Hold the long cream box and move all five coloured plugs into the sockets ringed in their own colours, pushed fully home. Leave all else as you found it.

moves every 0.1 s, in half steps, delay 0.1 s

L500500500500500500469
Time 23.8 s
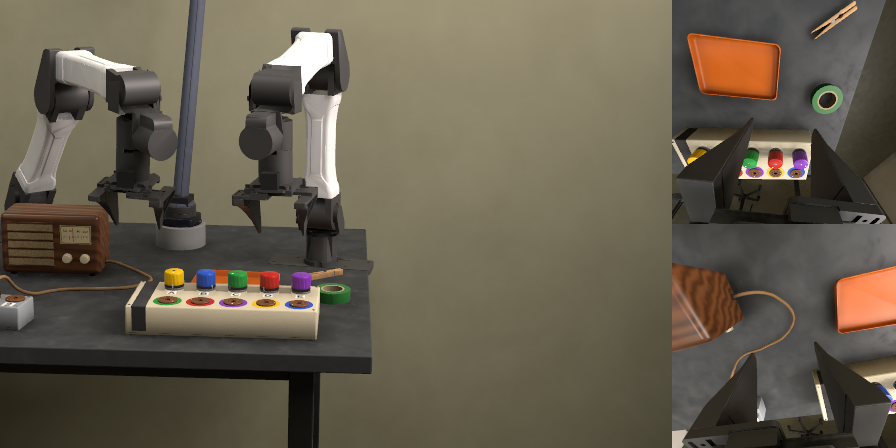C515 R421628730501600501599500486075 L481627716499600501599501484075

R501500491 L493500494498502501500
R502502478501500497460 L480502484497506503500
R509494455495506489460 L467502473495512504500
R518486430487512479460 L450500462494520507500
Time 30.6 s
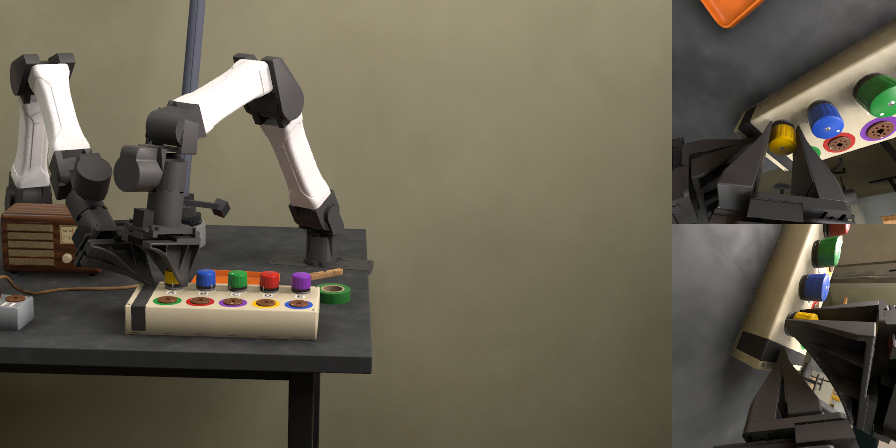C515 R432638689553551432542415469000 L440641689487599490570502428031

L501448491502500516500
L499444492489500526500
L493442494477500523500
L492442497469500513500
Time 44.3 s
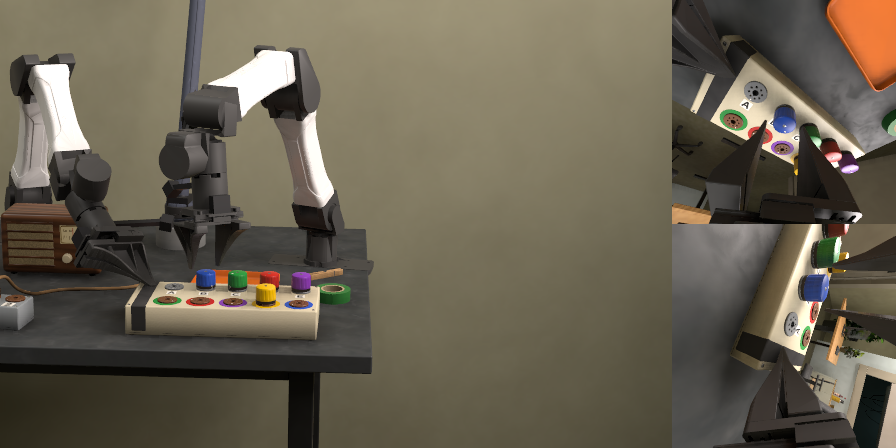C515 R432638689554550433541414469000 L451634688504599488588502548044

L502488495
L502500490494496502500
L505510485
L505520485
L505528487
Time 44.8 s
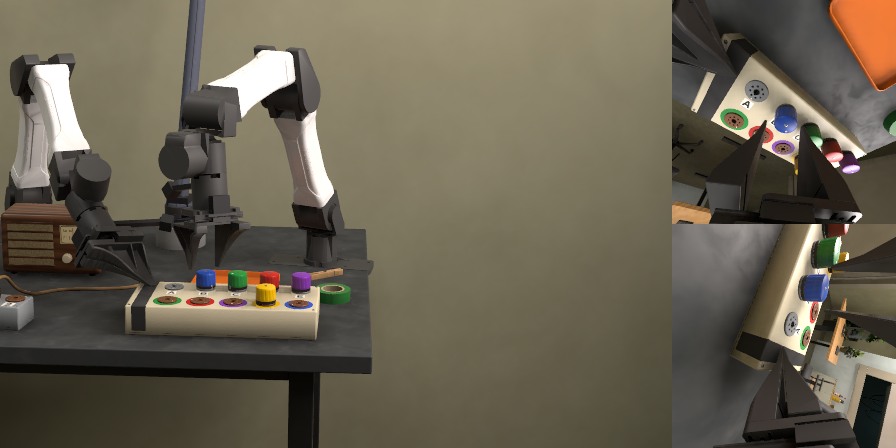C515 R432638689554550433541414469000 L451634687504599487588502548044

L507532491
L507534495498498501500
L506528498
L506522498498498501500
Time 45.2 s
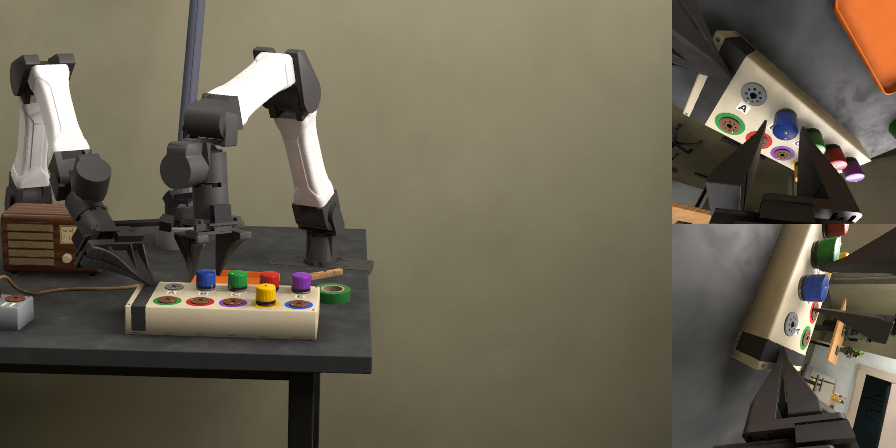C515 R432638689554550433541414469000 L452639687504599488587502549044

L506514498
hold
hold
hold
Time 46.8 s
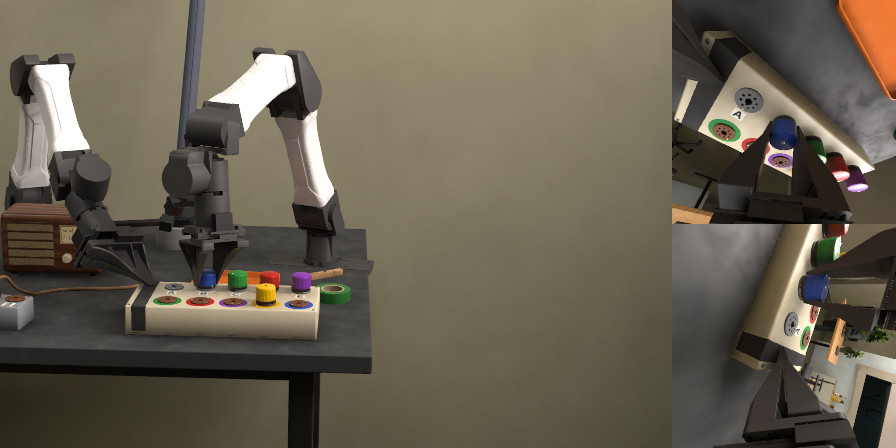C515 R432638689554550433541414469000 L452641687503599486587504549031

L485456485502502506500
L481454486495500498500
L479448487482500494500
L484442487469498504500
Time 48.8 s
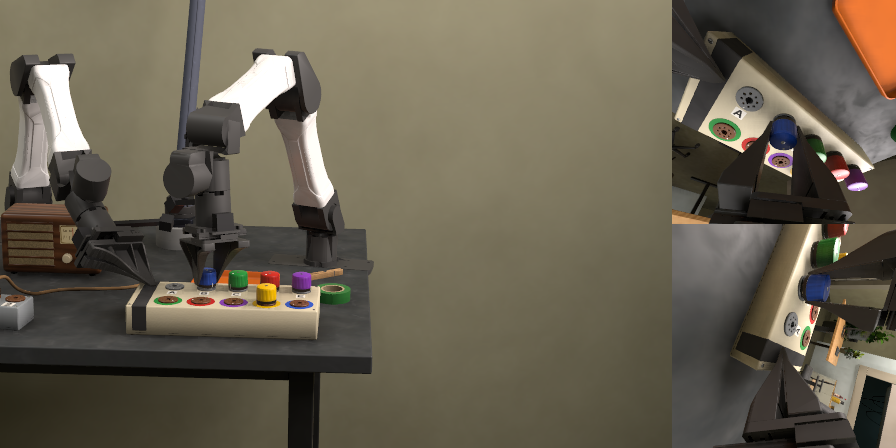C515 R433638689555550433541414469000 L452641687503600491587502549031

R449654565 L488438486464500517500
L491438484472500527500
L492442482488502529500
L489450483501502519500
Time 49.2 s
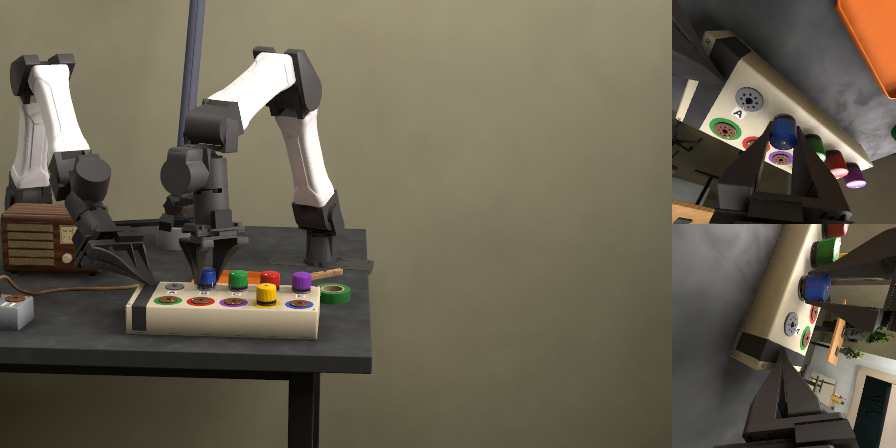C515 R433638689555550433541414469000 L452640688504599484587504549031

L486454486507502506500
L481452486498500496500
L479448487484500494500
L483442485469498504500
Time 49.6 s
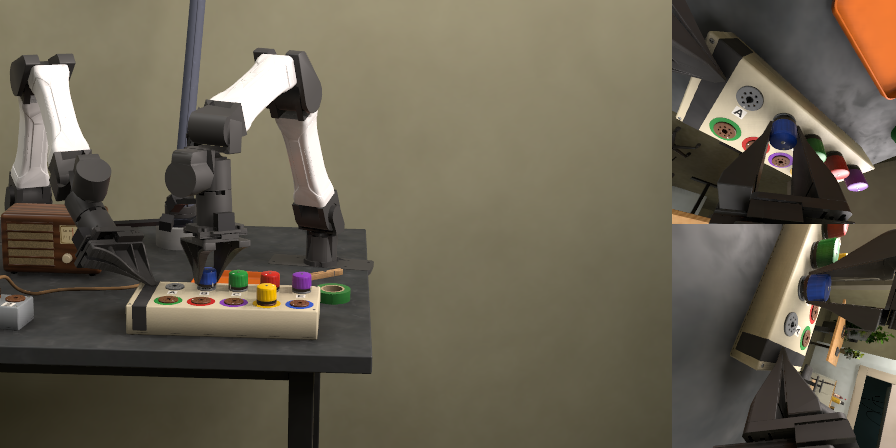C515 R433638689555550433541414469000 L452640688502600490587503549031

R449654565 L487438484465500515500
L490438482473500524500
L492442480484502530500
L492442480492504527500
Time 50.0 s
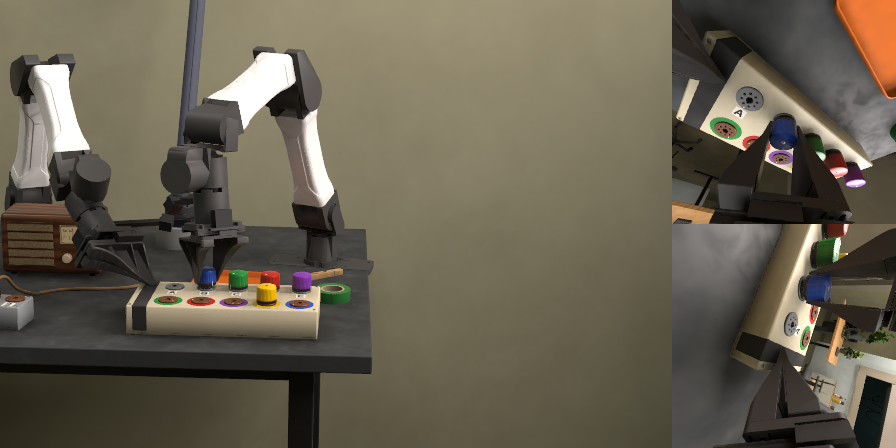C515 R433638689555550433541414469000 L452640688504599485587504549031

hold
hold
hold
L487452484495502504500
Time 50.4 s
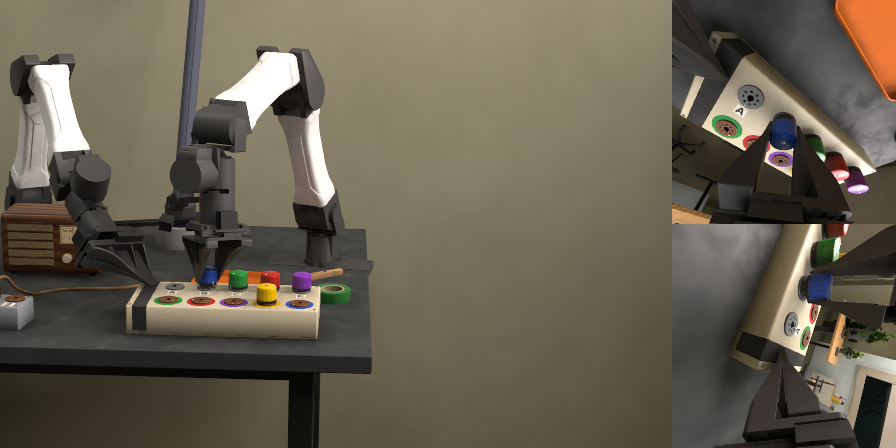C515 R433638689555550433541414469000 L452640687498599487587508549031

L486456486500502496500
L482454488494500490500
L479448487481498491500
L483440485468498500500
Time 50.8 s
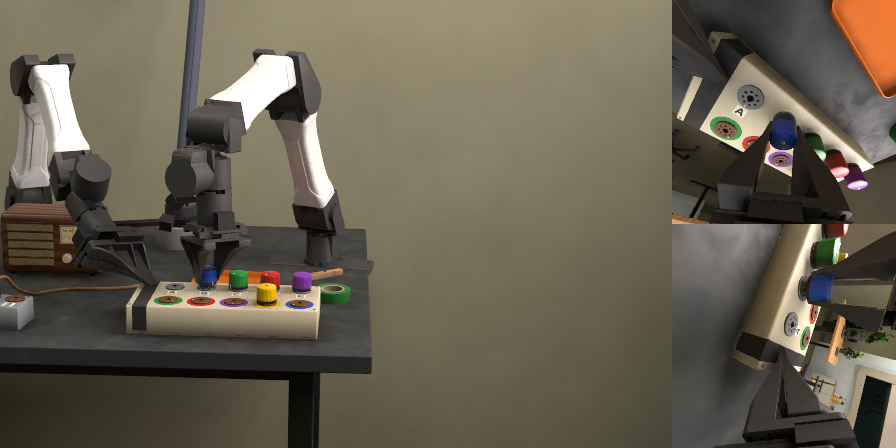C515 R433638689555550433541414469000 L452639688502600491587502548031

L485436485462498514500
L487440484465498521500
L489458485475498517500
hold
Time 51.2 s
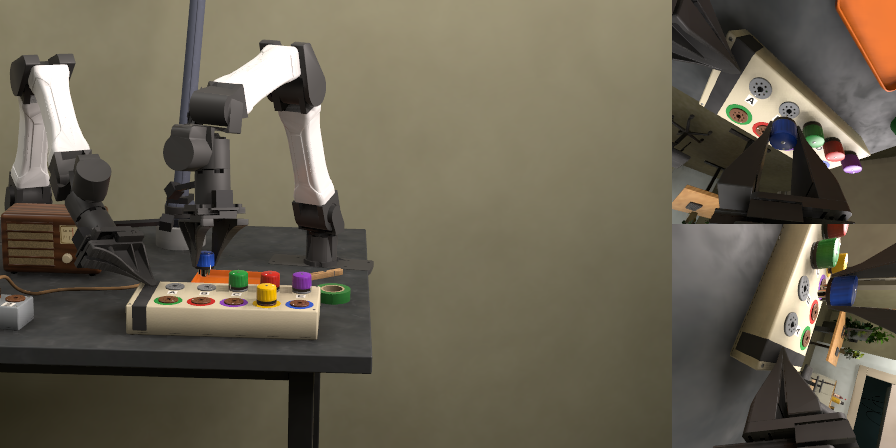C515 R433638689555550433541414469000 L451632687500598478587510548031

hold
L500492500499500503500
L509484505503502501500
L513488505506508498500
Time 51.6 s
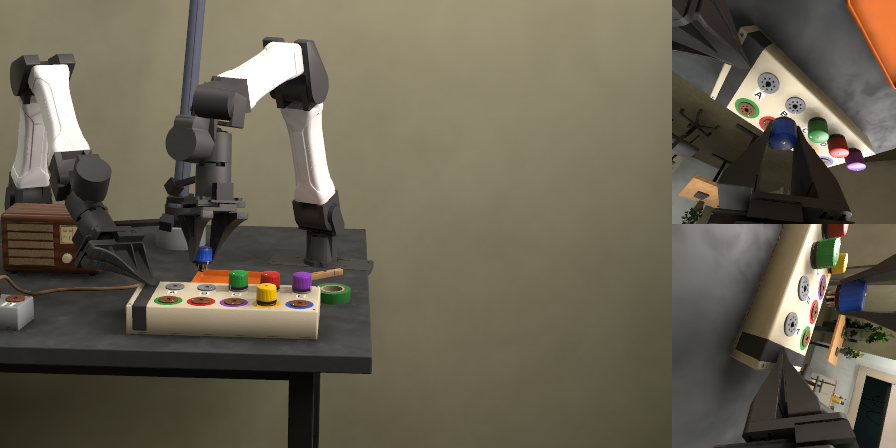C515 R433638689555550433541414469000 L450631686499597474587514547031

L519490505507518497500
L528492495506534498500
L536494487506550498500
L549500482506568498500
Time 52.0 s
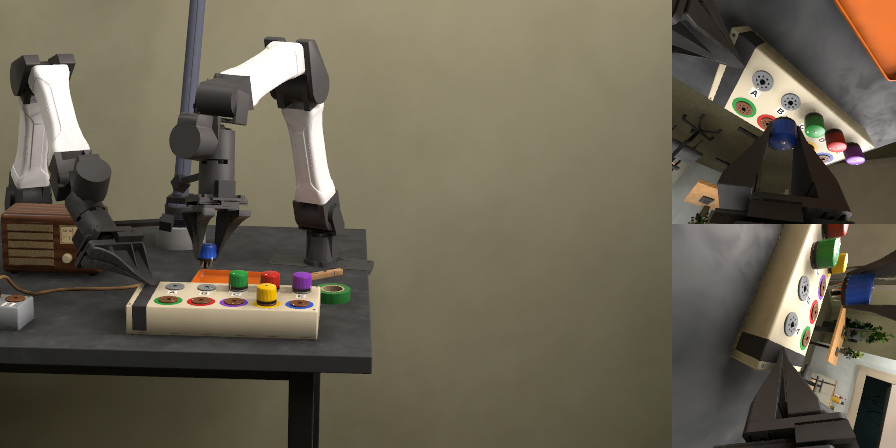C515 R433638689555550433541414469000 L453630686498597476590512541031

L558502478506582498500
L564504476506592498500
L570502475506596498500
L571502477503598497500
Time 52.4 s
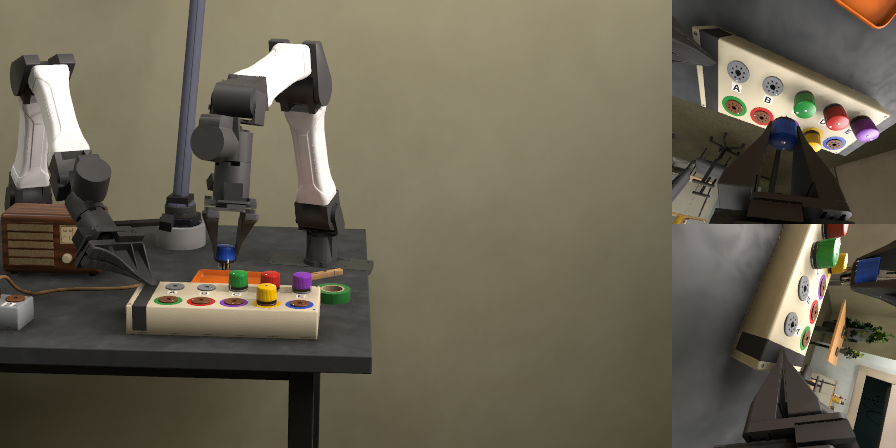C515 R433638689555550433541414469000 L461629682493597479599510512031

L571502479505598496500
L570502480506598498500
L569504478506598498500
L571506477506598498500
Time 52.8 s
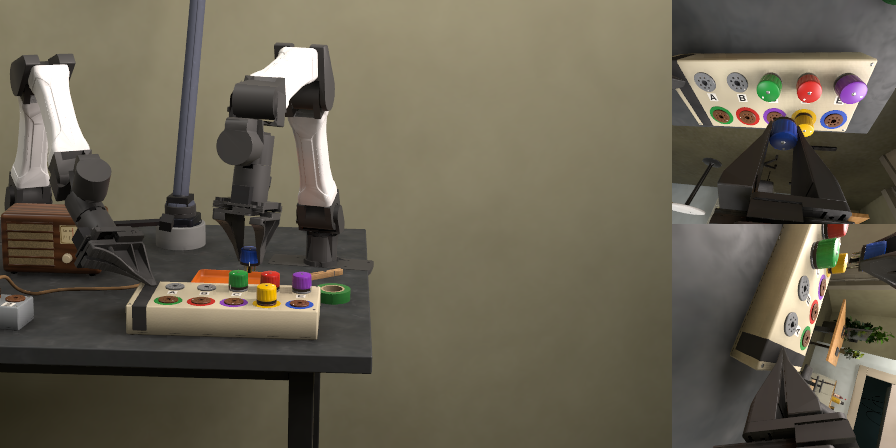C515 R433638689555550433541414469000 L472629678487598483596508472031

L571508479506598498500
L569508478506594498500
L565508475504590498500
L559514475504580498500
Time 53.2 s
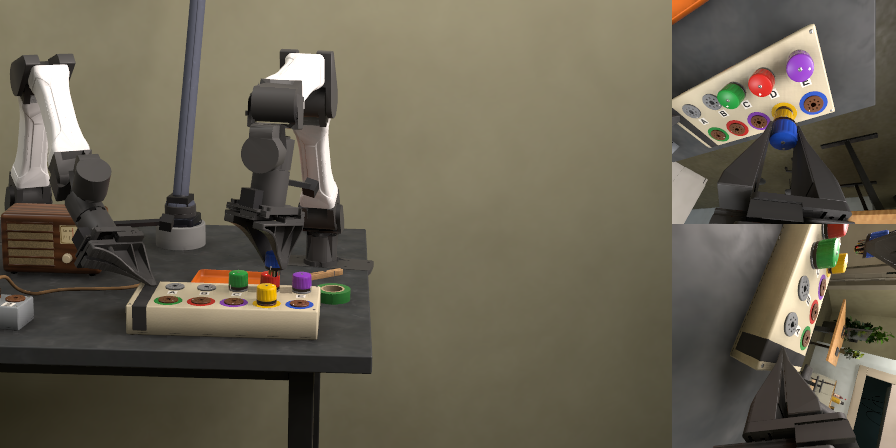C515 R433638689555550433541414469000 L482629674484598490577506437031

L552522478502568499500
L539532484503554501500
L527538487503540501500
L515528489498526501500
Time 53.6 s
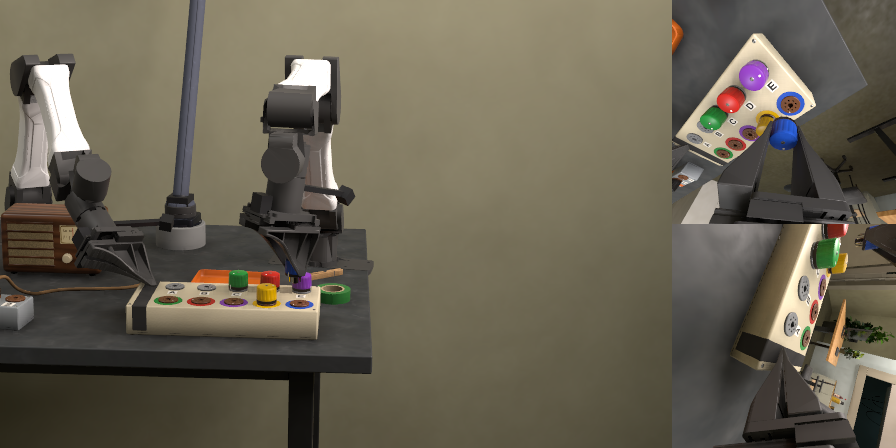C515 R433638689555550433541414469000 L490631670483598494557504418031

L506520493496518502500
L501514497494510502500
hold
L498498496
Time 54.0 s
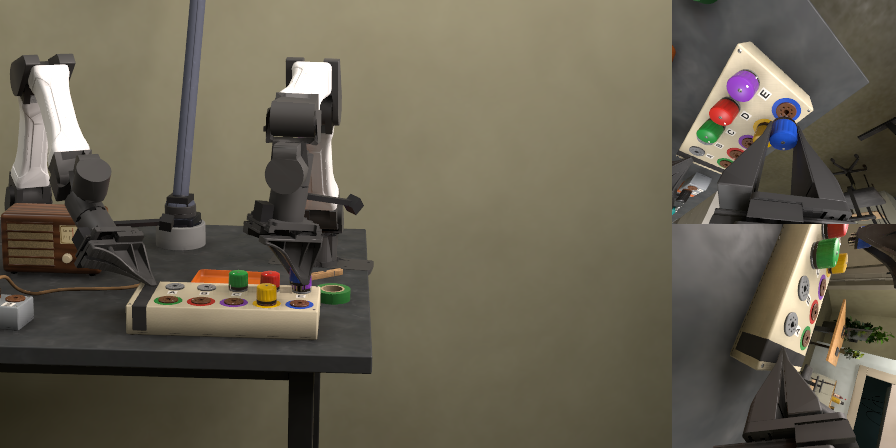C515 R433638689555550433541414469000 L491634670483598496550505413031

L498492494
hold
hold
hold
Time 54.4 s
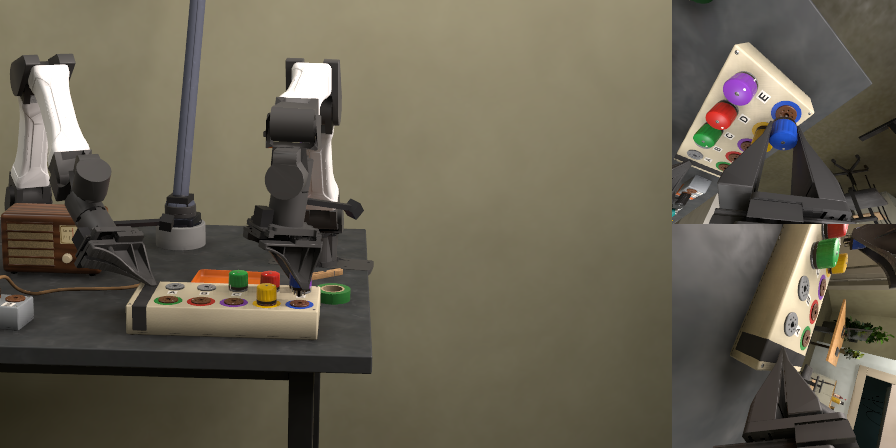C515 R433638689555550433541414469000 L491636670483598496549505413031

hold
L500486494490500502500
L502488488
L502492488487498501500
L504496488
L502498495
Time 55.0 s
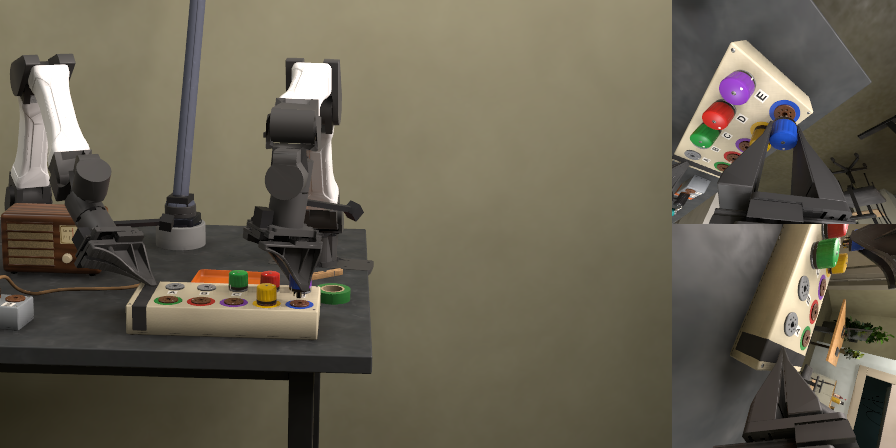C515 R433638689555550433541414469000 L491636669483598494549503413031

L503498501492498501500
L503498501494498502500
L503502501496500502500
L502514504503500501500
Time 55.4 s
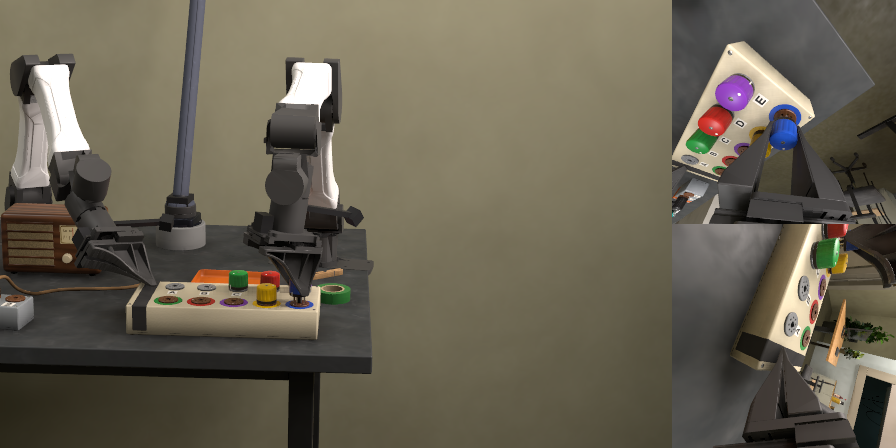C515 R433638689555550433541414469000 L491638670483598494550503413031

L501528508507500501500
L501528508
hold
hold
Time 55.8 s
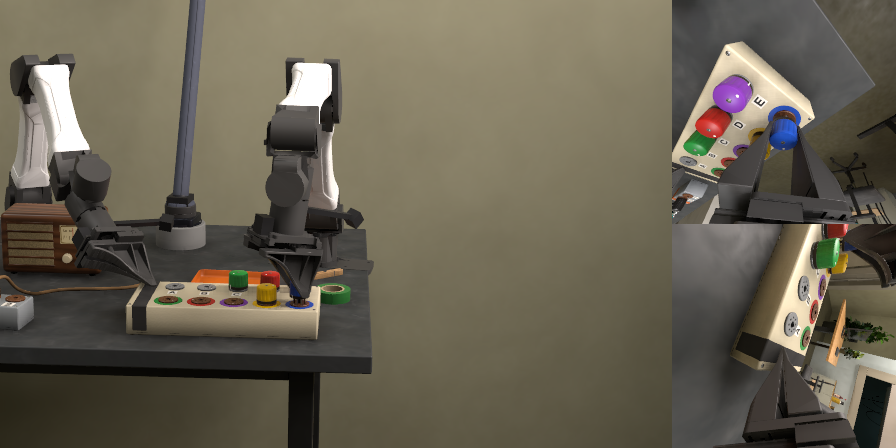C515 R433638689555550433541414469000 L491639670483598494550503413031

L498560520516500502500
L495594530525502503500
L494620542534502503500
L494638552542502502500
L495654565548500502500
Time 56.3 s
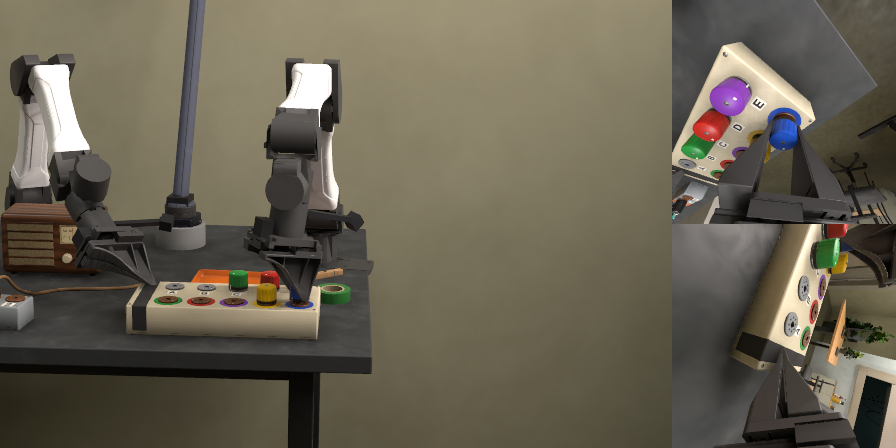C515 R433638689555550433541414469000 L491641670483598494549503413031

L494668574554500504500
L494676580557500502500
L494672580555500503500
L494648574549500503500
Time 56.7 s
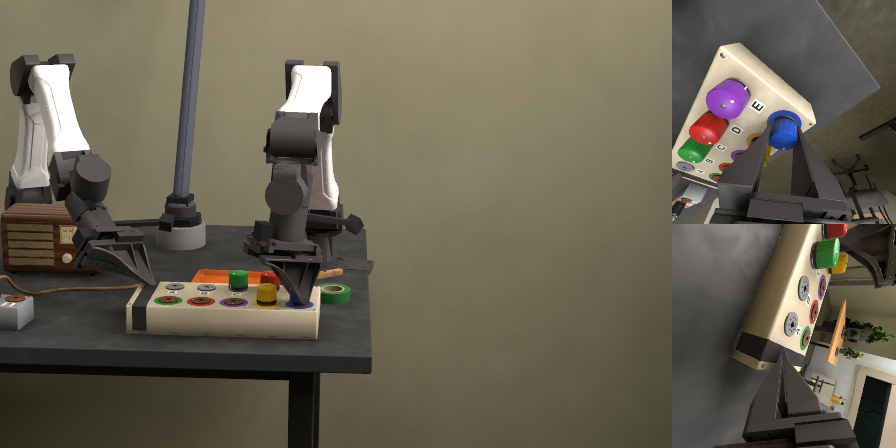C515 R433638689555550433541414469000 L491644671483599497549506413031

L496630562542500502500
L496590543528500504500
L498548522514500503500
L499510503501500502500
L500484489492500501500
L502480488490500502500
L502480488
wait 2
L500482489492500501514
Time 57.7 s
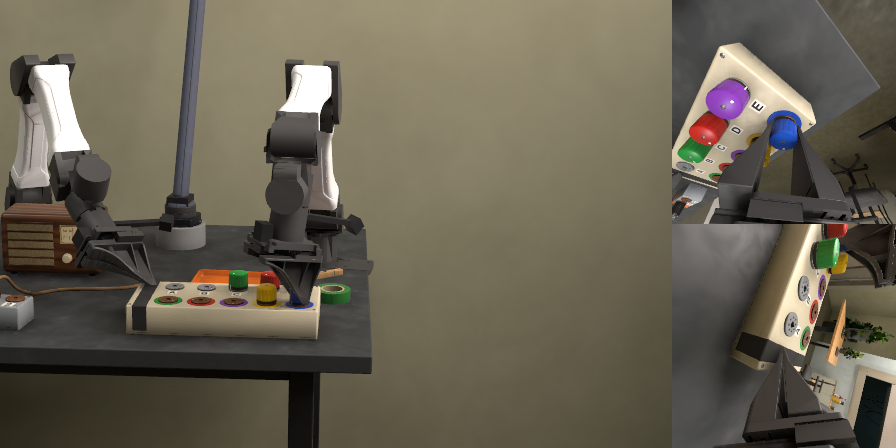C515 R433638689555550433541414469000 L491642670483598494549503413031

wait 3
R453634554540502533500 L500482494494500502500
R464600539530502524500 L500480500500500500500
R478564524517500515500 L498468505501502502500
R492526512507500506500 L494446507499504503500
